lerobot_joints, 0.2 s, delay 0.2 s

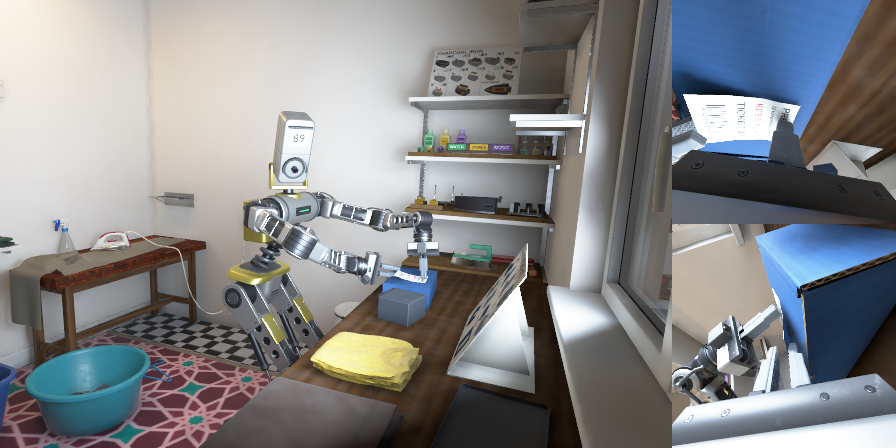R joints 82 33 -115 116 -26 -53 27, 493 16 96, 80 58 -16, -19 -2 -98, 14. L joints 78 14 -67 60 -104 83 -42, 592 36 90, 15 -29 -94, 99 11 13, 0. Torso joints 298. Base. Camera 927 -1464 507, -41 90 -16, 91 42 3
{"right_j1.pos": 81.7, "right_j2.pos": 32.8, "right_j3.pos": -114.9, "right_j4.pos": 116.5, "right_j5.pos": -26.0, "right_j6.pos": -52.8, "right_j7.pos": 26.6, "right_grip.pos": 13, "left_j1.pos": 78.0, "left_j2.pos": 13.7, "left_j3.pos": -67.2, "left_j4.pos": 60.3, "left_j5.pos": -103.7, "left_j6.pos": 82.7, "left_j7.pos": -42.3, "left_grip.pos": 0, "t1.pos": 298.4, "forward.pos": 0.0, "left.pos": 0.0, "turn_left.pos": 0.0}

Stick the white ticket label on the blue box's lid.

{"right_j1.pos": 82.0, "right_j2.pos": 39.1, "right_j3.pos": -117.1, "right_j4.pos": 125.6, "right_j5.pos": -28.1, "right_j6.pos": -55.8, "right_j7.pos": 25.2, "right_grip.pos": 13, "left_j1.pos": 77.6, "left_j2.pos": 13.4, "left_j3.pos": -67.5, "left_j4.pos": 59.7, "left_j5.pos": -103.8, "left_j6.pos": 82.3, "left_j7.pos": -42.6, "left_grip.pos": 0, "t1.pos": 298.0, "forward.pos": 0.0, "left.pos": 0.0, "turn_left.pos": 0.0}
